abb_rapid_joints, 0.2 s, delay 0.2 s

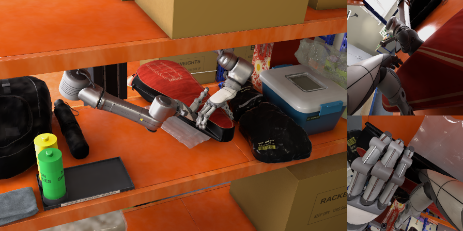R joints 63 59 -81 88 -9 36 -101, 683 -72 142, 15 94 31, 5 31 -95, 104, tips 9 -10 133, 28 153 106, 5 166 110, -18 155 106. L joints 82 14 -49 52 96 -71 -58, 756 -117 101, 15 -10 -98, 21 98 -7, 104, tips 7 27 125, 25 -128 125, 6 -127 126, -11 -128 122. Torso joints 679. Base. Camera 1613 -1273 1064, -57 61 -55, 70 71 5
T_ROB_R: MoveAbsJ [63.3,58.9,-80.9,88.1,-9.2,35.7,-101.4], vmax, fine, tool0;
T_ROB_R: g_MoveTo 103.7;
T_ROB_R: Set_thumb [8.7,-10.3,132.9];
T_ROB_R: Set_index [28.5,153.5,106.1];
T_ROB_R: Set_middle [4.8,165.8,110.1];
T_ROB_R: Set_ring [-18.5,155.5,106.0];
T_ROB_L: MoveAbsJ [82.0,13.7,-49.5,51.8,95.9,-70.8,-58.1], vmax, fine, tool0;
T_ROB_L: g_MoveTo 103.7;
T_ROB_L: Set_thumb [6.7,26.9,125.5];
T_ROB_L: Set_index [24.8,-128.2,125.0];
T_ROB_L: Set_middle [6.4,-127.2,126.3];
T_ROB_L: Set_ring [-11.3,-128.0,122.3];
Set_torso [678.5];
Set_base [0.0,0.0,0.0];

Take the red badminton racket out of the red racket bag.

T_ROB_R: MoveAbsJ [63.5,59.1,-81.0,88.1,-9.2,35.7,-101.1], vmax, fine, tool0;
T_ROB_R: Set_thumb [8.3,-10.2,133.1];
T_ROB_R: Set_index [28.5,154.9,103.9];
T_ROB_R: Set_middle [4.3,165.2,110.3];
T_ROB_R: Set_ring [-19.4,157.1,105.0];
T_ROB_L: MoveAbsJ [81.8,13.6,-49.5,51.7,95.8,-70.7,-58.4], vmax, fine, tool0;
T_ROB_L: Set_thumb [6.6,25.3,126.0];
T_ROB_L: Set_index [24.5,-126.8,125.7];
T_ROB_L: Set_middle [6.4,-127.7,126.2];
T_ROB_L: Set_ring [-11.3,-128.3,122.2];
Set_base [0.0,-0.1,0.0];
